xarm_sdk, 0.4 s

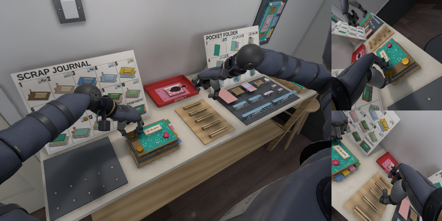R 489 -215 173, 0 0 -100, 96 26 0, 24, tips 17 20 106, 17 74 108, 7 44 74, -10 40 66, -22 39 60. L 510 85 81, -1 0 -100, 7 100 0, 18, tips 14 -30 124, 24 -63 125, 6 -63 125, -10 -40 64, -22 -39 58. Base. Camera 106 206 598, 61 -39 -69, -50 -86 6
right.set_servo_cartesian([488.7, -214.6, 172.5, -179.7, 0.1, 105.2])
right.set_gripper_position(211)
right.move_thumb(16.6, 19.8, 106.5)
right.move_index(16.6, 73.9, 107.5)
right.move_middle(6.6, 43.5, 73.7)
right.move_ring(-9.8, 40.4, 65.9)
right.move_little(-21.6, 38.7, 59.7)
left.set_servo_cartesian([510.3, 84.6, 81.1, 179.8, -0.3, 176.0])
left.set_gripper_position(160)
left.move_thumb(14.3, -30.1, 124.3)
left.move_index(24.1, -63.4, 125.4)
left.move_middle(6.1, -63.1, 125.1)
left.move_ring(-10.0, -40.3, 64.0)
left.move_little(-21.6, -39.3, 57.7)
base.move(0.0, 0.0, 0.0)

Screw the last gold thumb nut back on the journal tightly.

right.set_servo_cartesian([488.4, -215.0, 172.5, -179.7, 0.0, 105.2])
right.set_gripper_position(212)
right.move_index(16.5, 73.9, 107.5)
right.move_middle(6.6, 43.5, 73.8)
right.move_ring(-9.9, 40.5, 66.0)
right.move_little(-20.6, 38.6, 59.7)
left.set_servo_cartesian([509.7, 84.2, 80.9, 179.9, -0.2, 124.6])
left.set_gripper_position(16)
left.move_thumb(15.6, -39.6, 121.5)
left.move_index(23.3, -57.8, 123.8)
left.move_middle(5.7, -58.6, 123.1)
left.move_ring(-9.9, -41.1, 58.3)
left.move_little(-21.1, -40.2, 53.1)
base.move(0.0, -0.1, 0.0)
